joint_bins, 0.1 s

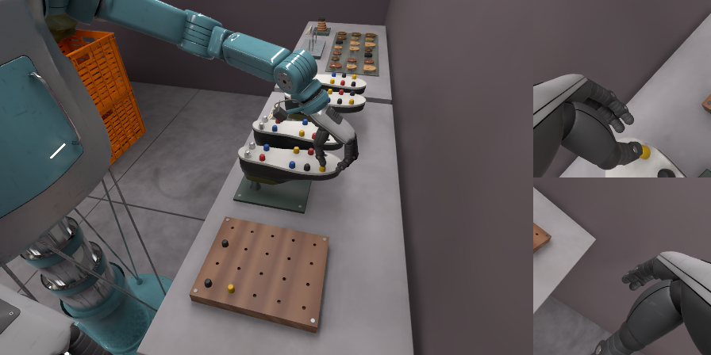R joints 29 34 -29 137 24 -107 46, 404 -198 240, 0 0 -100, 100 0 0, 96, tips 15 -12 123, 21 106 124, 4 106 125. L joints 49 46 -50 80 46 -55 26, 580 333 133, 0 -1 -100, -100 5 0, 24, tips 15 -27 124, 24 -66 125, 6 -66 126. Torso joints 402. Base. Camera 627 -218 586, -26 68 -68, 94 34 -1

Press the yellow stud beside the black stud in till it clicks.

128 128 128 128 128 128 128 255 128 128 128 128 128 128 128 128 128 130 129 129 131 129 125 128 56 128 128 128 128 128 128 128 128 128 128 128 128 128
